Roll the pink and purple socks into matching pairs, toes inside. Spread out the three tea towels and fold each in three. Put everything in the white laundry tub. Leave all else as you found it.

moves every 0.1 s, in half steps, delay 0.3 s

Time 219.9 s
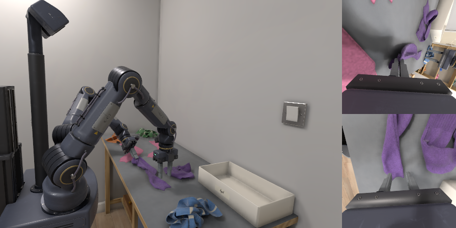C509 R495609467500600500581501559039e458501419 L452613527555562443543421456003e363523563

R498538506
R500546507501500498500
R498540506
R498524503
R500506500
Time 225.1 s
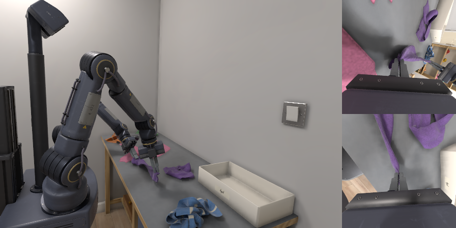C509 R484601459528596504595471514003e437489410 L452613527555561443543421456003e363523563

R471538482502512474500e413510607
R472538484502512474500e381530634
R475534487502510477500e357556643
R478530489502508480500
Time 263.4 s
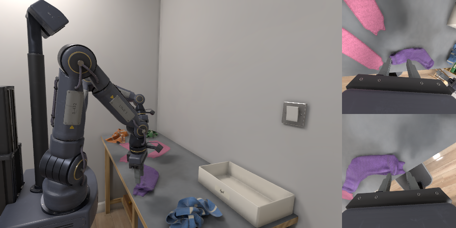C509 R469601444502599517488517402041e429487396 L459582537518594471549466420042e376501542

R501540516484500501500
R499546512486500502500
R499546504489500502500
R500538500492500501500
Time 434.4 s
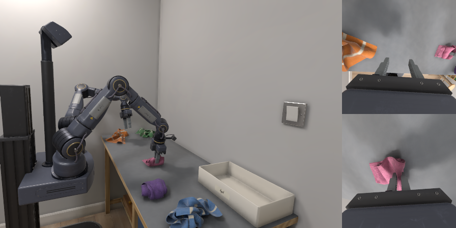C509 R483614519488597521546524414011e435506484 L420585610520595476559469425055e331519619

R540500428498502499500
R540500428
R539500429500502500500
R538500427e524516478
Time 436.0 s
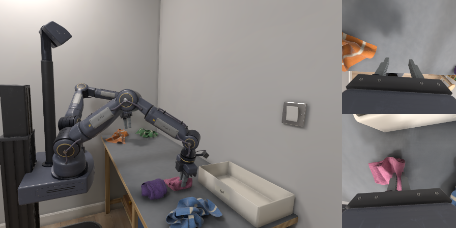C509 R517614456489597521543524413011e456523457 L420585610520595476559469425055e331518619

R513502468
R506502485
R502500494
R498500499
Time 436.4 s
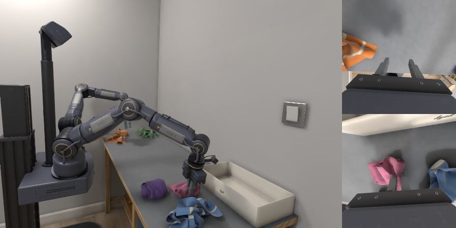C509 R523615444489597521543524413011e459530452 L420585610520595476559469425055e331518619

hold
hold
hold
hold
R497496500497502498500
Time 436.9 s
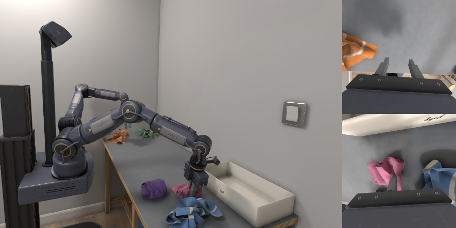C509 R523615443489597521543524413011e459531451 L420585610519595476559469425055e331519619

R496492502491502496500e492482524
R495484506484500491500
R493480513479498488500
R491478513473500486500
R489478515471500486500
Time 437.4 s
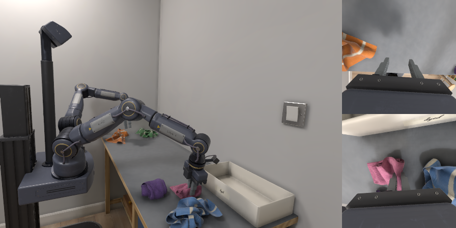C509 R523614444492599515543517412011e458526455 L420585610519595476559469425055e331519619

R490480517471500486500
R490482517473500486500
R488484521472498484500
R488484521471498486500
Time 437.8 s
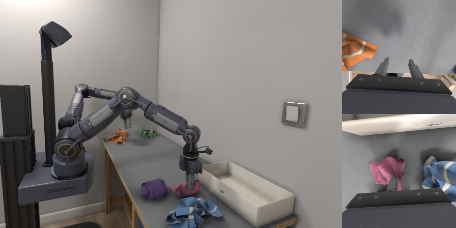C509 R521609447503600494544494411010e451516466 L420585610519595476559469425055e331518619

R486486522471498486500
R485490524472500484500
R484492525472500484500
R483494527471498486500
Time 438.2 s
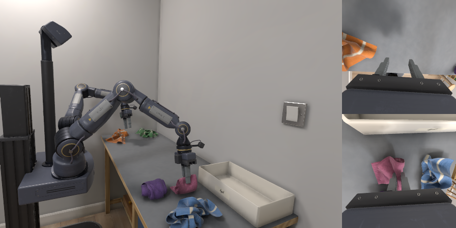C509 R519606452514596474544470415010e444511478 L420585610519595476559469425055e331518619

R483500530472498484500
R482502532472498484500
R482506532472498484500
R483508530472498484500
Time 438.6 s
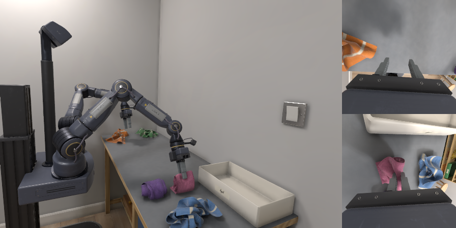C509 R516605458525586455540449424010e437512496 L420585610519595476559469425055e331518619

R485512524473498486500
R487514518475500487500
R489520515477500488500
R493524513481498489500e478570561
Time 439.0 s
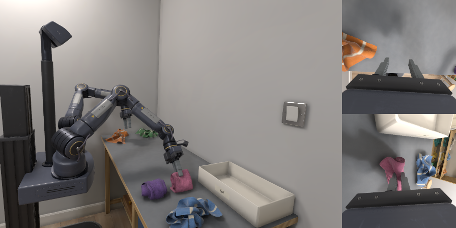C509 R512607465534571439534430437010e429521516 L420585610519595476559469425055e331518619

R494522508486498492500e484560545
R495516504492500494500
R498508499
R500504497
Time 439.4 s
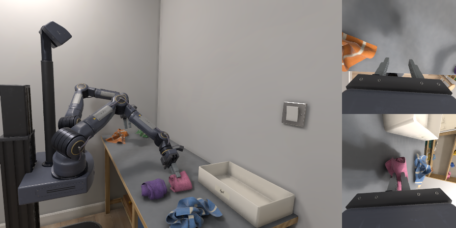C509 R510612468540558429528419449010e424535528 L420585610520595476559469425055e331518619

hold
hold
hold
hold
hold
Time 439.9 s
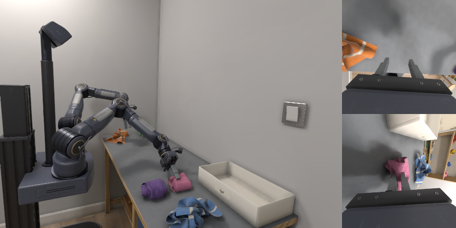C509 R510613468540558429528418449010e424537530 L420585610520595476559469425055e331518619

R500502497
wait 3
R503490492498500499540
R507482487498500499540
R505482486500500500540
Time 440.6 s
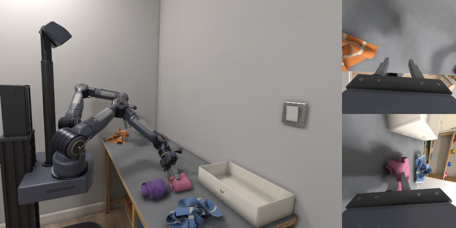C509 R510613468540558429528418449010e424537530 L420585610520595476559469425055e331518619

R504484488500500500540
R505486489500500500530
R504488491
R502492494
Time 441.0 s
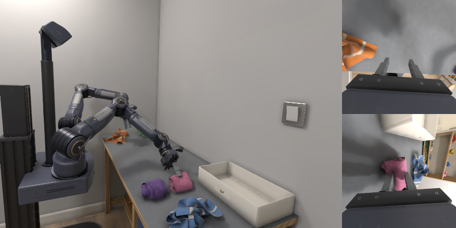C509 R512610466540557429527418450045e425535528 L420585610520595476559469425055e331518619

hold
hold
hold
hold
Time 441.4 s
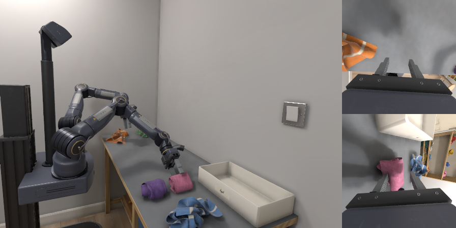C509 R512608465540557429528418450061e425534527 L420585610520595476559469425055e331518619

hold
hold
R491496509
R486490519
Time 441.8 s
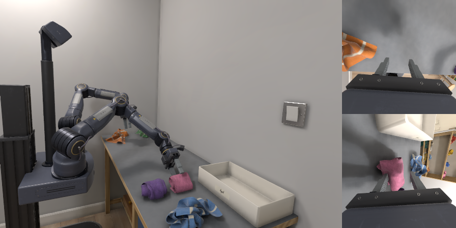C509 R512608465540557429528418450061e425534528 L420585610520595476559469425055e331518619

R479482532
R477474538502500501500
R484464525508500506500
R493456507519500511500
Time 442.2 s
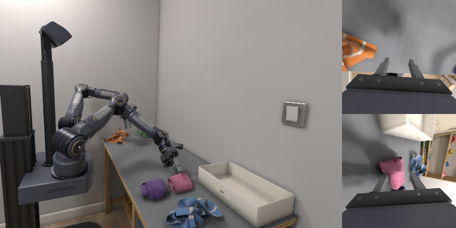C509 R510606469541557429527418450061e421532529 L420585610520595476559469425055e331518619

R500448493527500514500
R504438488528502516500
R507434487530502517500
R507440487530500517500
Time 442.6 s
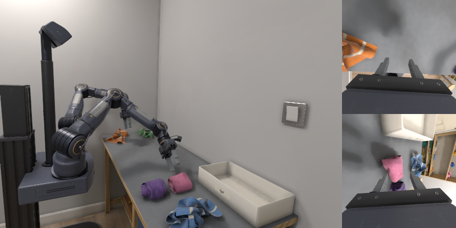C509 R508597473536568436533427440061e419518520 L420585610520595476559469425055e331518619

R505454489529500518500
R500470497527502517500
R486484512527502514500
R470494528525504513500
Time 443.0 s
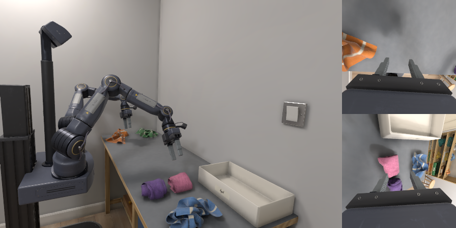C509 R509584471524586455542449425061e422503499 L420585610520595476559469425055e331519619

R457498543522504511500e485486484
R452500549519504508500
R458500541514504508500
R470500528511502505500
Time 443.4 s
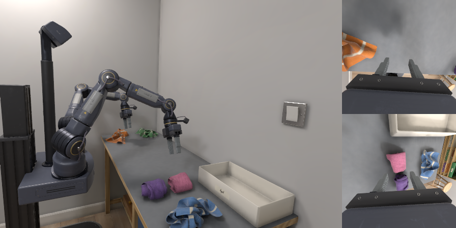C509 R504582476516594469544466417061e421499491 L420585610519595476559469425055e331519619

R485500514
hold
R497500498
hold
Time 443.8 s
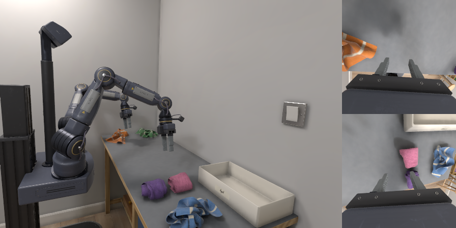C509 R497583484512597477543474414061e418497489 L420585610520595476559469425055e331519619

R498498499500500500476 L498498499500500500483
R493498513 L497498500
R483500530502496501500 L494500505502498501500
R473500552503492502500 L490500510
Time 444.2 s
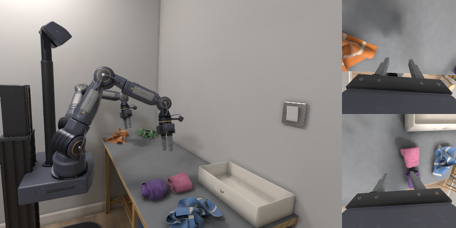C509 R497583484512597477543474414061e417497489 L420585610519595476559469425055e331519619

R463500572504490501500 L485498514503498502500
R455500586506488502500 L483498517502496504500
R450500590506488502500e468498524 L482500519502496504500
R449502591506488502500e467500528 L480502520505496504500
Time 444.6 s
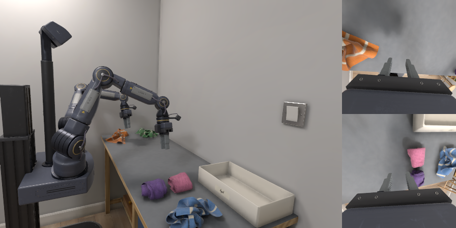C509 R492583495512597479548476416037e414496491 L418585613519596478560471426038e330518618

R450502590506488502500e472502524 L479502519505496504500
R450502590506486502500e475504521 L477500518505496504500
R450504590506486502500e476506522 L476500520503496502500
R450504587506488502500e478506524 L474500518503496502500
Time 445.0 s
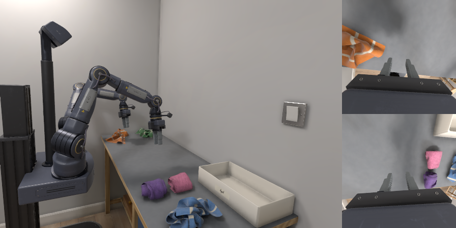C509 R481583515513598484556480419037e406495496 L414586617517597480563474427038e328517617

R450502587506488502500e480508525 L474502518505496504500
R448502589506486502500e480510525 L474502518505496504500
R449504584506486502500e481512526 L473502520502496504500
R448506586508486503500e482512529 L473502520502496504500
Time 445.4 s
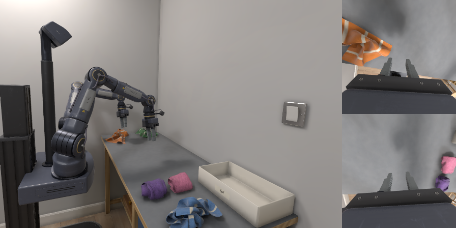C509 R470584535513599489564484425037e401497502 L409586622515597484566478428038e325515615

R449506584508488503500 L472502519505496504500
R448506586506488502500 L472504519505498504500
R446506585507488500500 L470504521505498504500
R449506581507486500500 L470504521503496502500e486500495
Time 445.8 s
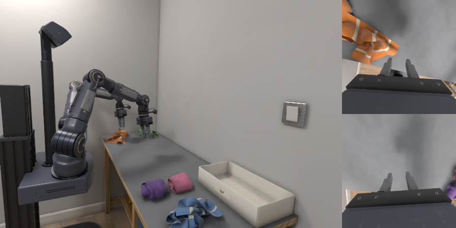C509 R457586557512599496572489432037e397500508 L402587628513598487569482430038e322514613

R449504581506486502500 L469504519503496502500e486502495
R449506581506488502500 L468504521504494505500e487500493
R447510580506490502500 L468506521504494505500
R447514577506492502500 L469510519504494505500
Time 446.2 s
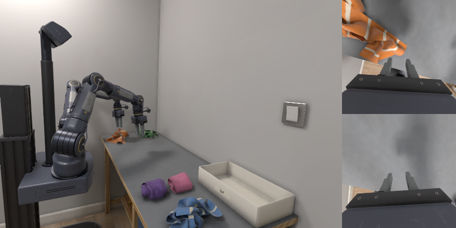C509 R447587574511599500578491438037e394504515 L397589632511599489571484431038e319513611

R444518578506494502500 L466516520504492505500
R442524577504494501500 L462522522505492504500
R439530574504492501500 L459528522506492505500
R438536571506492502500e481552543 L458534521505492506500
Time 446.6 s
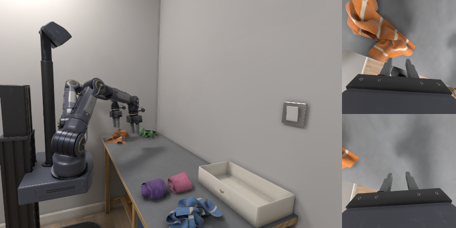C509 R436590591510599505582495443037e392512523 L390591637508599492575489435038e317512609

R437538570506494502500 L459536520504492505500
R434542571504494501500 L455540522504492505500
R436542568504494501500 L455540522504492505500
R441542561505494504500 L459538520504492505500e484516508
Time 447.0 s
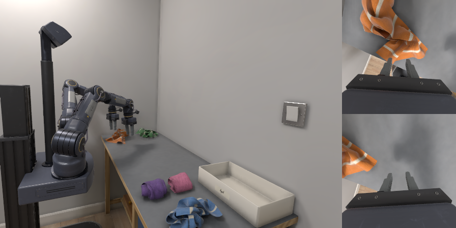C509 R422598608508599508585497447037e388523532 L381599642504600496579494439038e314513608

R446538555505494504500 L461534516505494504500e486516509
R458528541 L471526513503496502500
R474518526503498500500 L480516508503496502500
R487508511 L492506501
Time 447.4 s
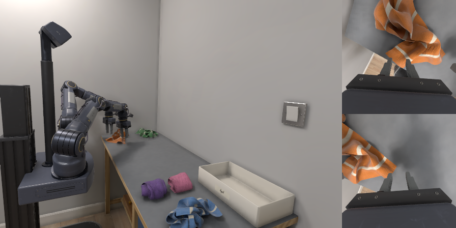C509 R409608622507599511587499451037e386538540 L372608647501600499582498444038e311515610

L497500498
hold
hold
hold
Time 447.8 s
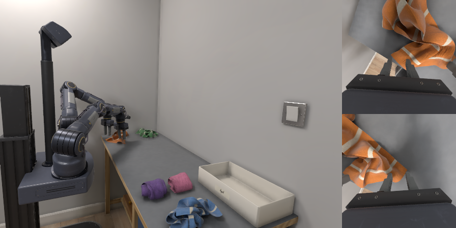C509 R405610626507599512588500452037e386544543 L369610649500600500584500445038e310516610

hold
hold
R500496497 L500496497
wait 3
R500510497 L501510498
R500520497 L504520498
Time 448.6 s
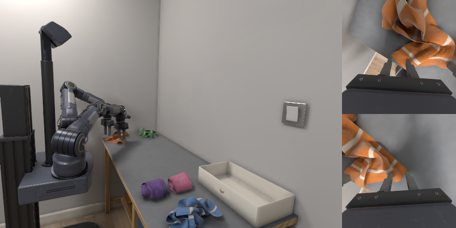C509 R405610626507599512588500452037e386543543 L369610648500600500583500445038e310516610

R501526498 L505526496
R500524500 L504524498500500500500
R498526499502498501500 L504524498
R498524499 L504524498
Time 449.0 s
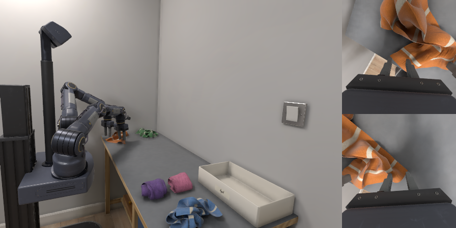C509 R405614627507599512588500452037e386545543 L370614648500600500583500445038e311518612

R500512497 L502514497
hold
hold
hold
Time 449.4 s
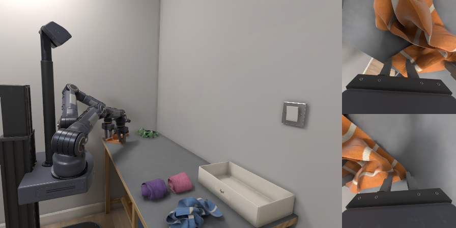C509 R405619627506599512588501453037e387547543 L371619648500600500583500445038e312520615

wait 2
R500500497 L498500499
R500502497
R500504497 L500502497
R500504497 L500502497
R500504497 L500502497
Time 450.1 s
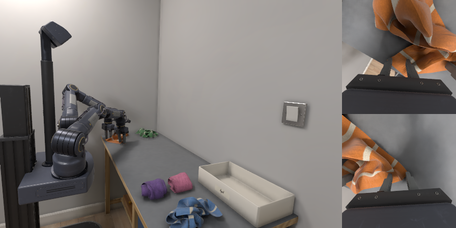C509 R405619627506599513588501453037e387547544 L370619648500600500583500445038e312521615

hold
hold
R500502497498500499490 L500500497500500500490
R500502497498500499490 L500500497500500500490
R500502497500500500490 L500502497500500500490
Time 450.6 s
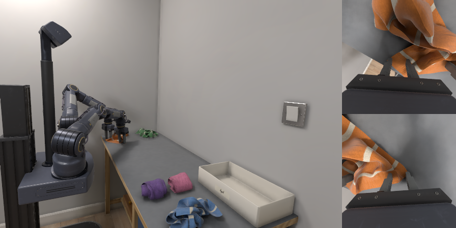C509 R405619627506599513588501453037e387547544 L371620648500600500583500445038e312521615

R500504497
R501504496500500500490 L500502497498500499490
R501504496500500500490 L500502497498500499490
R501504496498500499491 L500502497500500500490
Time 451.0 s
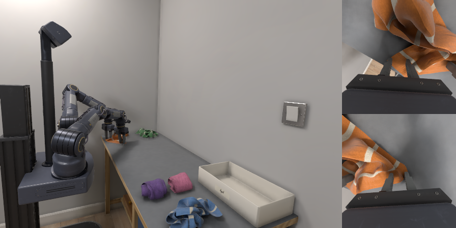C509 R405619627506599512588501453027e387548544 L371620648500600500583500445029e312521615

R501504496498500499491 L500504497500500500490
R501504496500500500495 L500502497500500500490
L500502497500500500491
R498506496 L500504497498500499491
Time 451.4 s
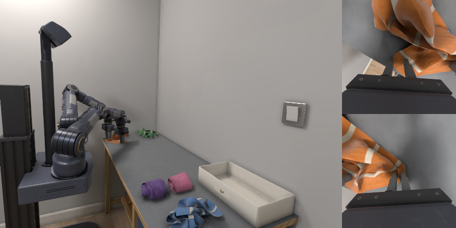C509 R405619627506599512588501453008e387548544 L371620648500600500583500445019e312521615

L500502497498500499491
L500502497500500500495
hold
R499504494
